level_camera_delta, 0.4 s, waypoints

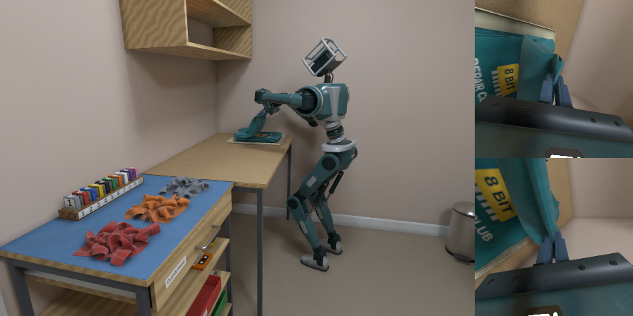R 220 297 2403, -74 62 25, -59 -78 19, 7. L 161 289 2222, -75 61 24, -58 -79 18, 7. Base. Camera 1303, -1 27 96, 100 2 0

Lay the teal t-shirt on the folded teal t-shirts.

R591602470496501490497 L590603470497501490498 B500500500
